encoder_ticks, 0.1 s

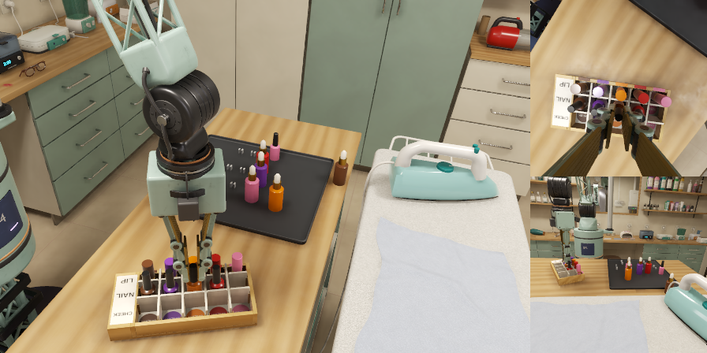R joints 5 36 120 0 25 -121, 678 -56 102, -1 0 -100, 89 45 -1, 14. Torso joints 148. Camera 956 -569 729, -22 78 -58, 95 30 4
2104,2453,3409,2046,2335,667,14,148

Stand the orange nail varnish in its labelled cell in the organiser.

2103,2461,3414,2046,2319,667,10,148
